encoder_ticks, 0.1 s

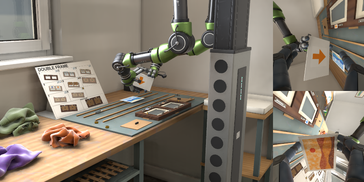R joints -5 -7 85 32 -74 -123, 367 -11 156, -29 88 -38, -44 23 87, 95, tips 0 -56 145, 12 57 146, -12 57 146. L joints 7 -12 90 37 -78 -116, 367 59 178, -6 -96 -26, 24 24 -94, 114, tips 0 66 145, 12 -65 146, -12 -65 146. Torso joints 825. Base. Camera -673 1575 508, 57 -80 -21, -82 -58 0
1986,1972,3014,2416,1212,644,95,0,-56,145,12,57,146,-12,57,146,2132,1907,3075,2473,1159,725,114,0,66,145,12,-65,146,-12,-65,146,825,0,0,2048

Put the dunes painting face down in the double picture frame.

2096,1947,2975,2569,1137,687,81,0,-46,146,12,47,147,-12,48,147,2115,1937,2982,2620,1181,793,114,0,66,145,12,-65,146,-12,-64,146,825,0,0,2048
